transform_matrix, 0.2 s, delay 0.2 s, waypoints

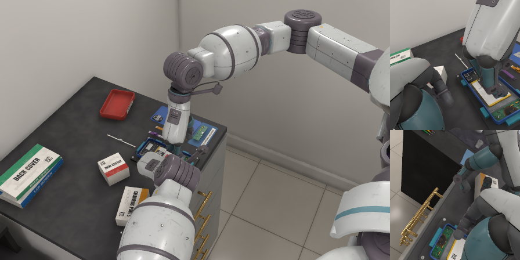R 621 -62 987, 1 -30 -95, -3 95 -30, 26, tips 22 26 154, 22 91 155, 9 54 93. L 620 63 963, -1 -30 -95, -99 12 -3, 24, tips 24 -26 133, 25 -87 135, 9 -54 93. Base. Camera 217 628 1911, 32 -60 -73, -88 -47 0
right matrix: -1.000 -0.028 0.012 0.621 -0.030 0.952 -0.303 -0.062 -0.003 -0.304 -0.953 0.987; gripper: 0.026; thumb: 0.022 0.026 0.154; index: 0.022 0.091 0.155; middle: 0.009 0.054 0.093
left matrix: -0.124 -0.992 -0.007 0.620 -0.947 0.121 -0.299 0.063 0.297 -0.030 -0.954 0.963; gripper: 0.024; thumb: 0.024 -0.026 0.133; index: 0.025 -0.087 0.135; middle: 0.009 -0.054 0.093
base: 0.000 0.000 0.000

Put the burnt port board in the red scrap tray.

right matrix: -1.000 -0.028 0.011 0.621 -0.030 0.953 -0.303 -0.062 -0.002 -0.303 -0.953 0.987; gripper: 0.015; thumb: 0.022 0.032 0.154; index: 0.023 0.082 0.155
left matrix: 0.085 -0.996 0.005 0.614 -0.956 -0.083 -0.282 0.051 0.281 0.019 -0.959 0.954; gripper: 0.021; thumb: 0.024 -0.029 0.133; index: 0.025 -0.085 0.135; middle: 0.008 -0.054 0.092
base: 0.000 0.000 -0.001
